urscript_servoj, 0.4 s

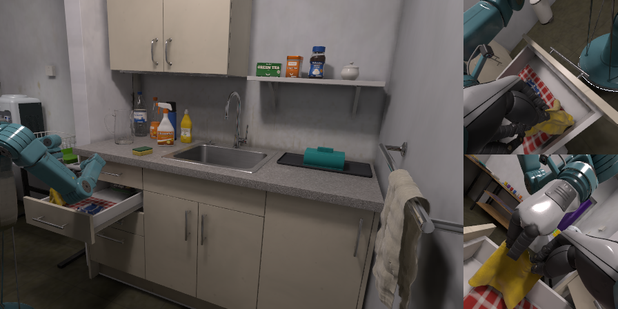R joints 46 13 -31 82 81 -69 -59, 529 7 157, 1 45 -89, 9 89 45, 0, tips 16 38 125, 27 48 125, 4 52 126. L joints 72 13 -69 94 64 -90 -24, 463 13 158, 6 39 -92, 8 92 39, 0, tips 13 -36 125, 20 -50 126, 4 -53 126. Torso joints 196. Base. Camera -589 -1199 706, 93 27 -25, 29 -96 5
servoj([0.8059, 0.2318, -0.5420, 1.4261, 1.4209, -1.2063, -1.0344]) # right
rq_move(255) # right
set_thumb([0.016, 0.038, 0.125]) # right
set_index([0.027, 0.048, 0.125]) # right
set_middle([0.004, 0.052, 0.126]) # right
servoj([1.2596, 0.2347, -1.2111, 1.6406, 1.1236, -1.5631, -0.4194]) # left
rq_move(255) # left
set_thumb([0.013, -0.036, 0.125]) # left
set_index([0.020, -0.050, 0.126]) # left
set_middle([0.004, -0.053, 0.126]) # left
set_torso([0.196])
set_base([0.000, 0.000, 0.0000])

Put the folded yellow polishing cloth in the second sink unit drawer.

servoj([0.8030, 0.2228, -0.5444, 1.3961, 1.4263, -1.2005, -1.0760]) # right
set_thumb([0.018, 0.064, 0.115]) # right
set_index([0.020, 0.037, 0.119]) # right
set_middle([0.005, 0.044, 0.121]) # right
servoj([1.2445, 0.2413, -1.2186, 1.6348, 1.1118, -1.5468, -0.4298]) # left
set_thumb([0.017, -0.061, 0.115]) # left
set_index([0.019, -0.035, 0.119]) # left
set_middle([0.005, -0.043, 0.121]) # left
